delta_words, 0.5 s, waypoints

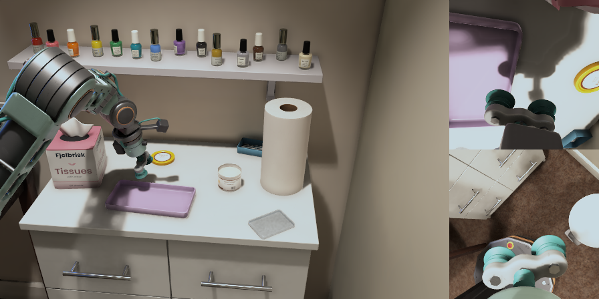R -74 576 311, 5 88 47, 82 23 -52, 40. L -199 639 952, 21 96 20, 18 -24 95, 40. Camera 701, 1 52 85, 100 -1 0

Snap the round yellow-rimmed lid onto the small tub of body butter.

R right 0 tipaway 0 L right 22 down 28 away 113 tipaway 10 cw 29 tipleft 18
